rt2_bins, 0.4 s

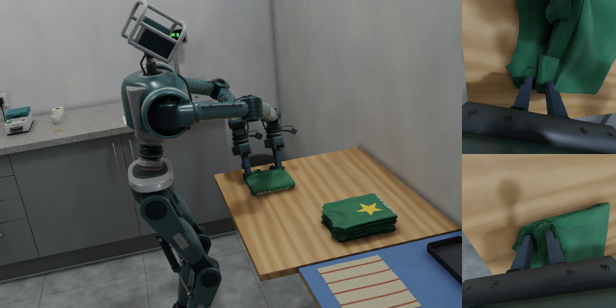R 485 -27 38, -5 -32 -95, 2 -95 32, 25. L 350 -32 38, 5 -31 -95, -1 -95 31, 25. Base. Camera -45 -1960 970, 16 91 -39, 97 -22 -11

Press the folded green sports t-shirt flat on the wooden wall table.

0 128 136 129 149 128 126 198 128 136 129 149 129 128 198 128 128 128
